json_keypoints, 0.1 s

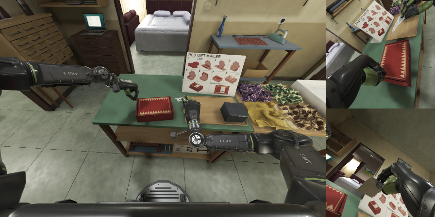R 528 -116 980, 94 8 -34, 33 4 94, 0, tips 15 43 123, 23 54 125, 6 54 124, -10 43 56, -22 42 51. L 568 169 962, 1 -6 -100, -65 76 -5, 0, tips 15 -41 124, 23 -50 125, 6 -50 125, -10 -41 66, -21 -39 59. Base. Head 0 49. Camera 102 0 1405, 66 0 -75, 0 -100 0
{"right": {"points": [415.2, -125.5, 1020.5, 524.5, -116.5, 970.8, 531.2, -115.7, 989.6], "thumb": [15.2, 43.1, 123.4], "index": [23.3, 54.0, 124.9], "middle": [6.1, 54.5, 124.5], "ring": [-9.9, 43.0, 56.0], "little": [-22.0, 42.0, 50.8]}, "left": {"points": [567.4, 176.9, 1081.9, 561.5, 176.8, 961.6, 574.6, 161.7, 962.6], "thumb": [15.0, -41.3, 124.0], "index": [23.4, -49.6, 125.2], "middle": [6.1, -49.6, 125.2], "ring": [-9.6, -40.5, 65.8], "little": [-21.2, -39.2, 59.4]}, "base": [0.0, 0.0, 0.000], "head": [0.001, 0.852]}

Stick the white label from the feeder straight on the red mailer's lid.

{"right": {"points": [424.1, -81.1, 1017.5, 533.8, -72.1, 968.7, 540.3, -71.4, 987.6], "thumb": [15.5, 52.3, 120.1], "index": [21.9, 47.4, 122.3], "middle": [5.5, 49.2, 121.4], "ring": [-10.0, 43.2, 55.9], "little": [-21.4, 41.2, 51.6]}, "left": {"points": [580.8, 176.9, 1081.0, 580.9, 171.8, 960.6, 593.3, 156.0, 963.1], "thumb": [17.0, -60.3, 116.0], "index": [21.4, -40.6, 121.2], "middle": [5.0, -40.6, 120.2], "ring": [-9.6, -40.5, 63.2], "little": [-20.2, -39.2, 56.4]}}
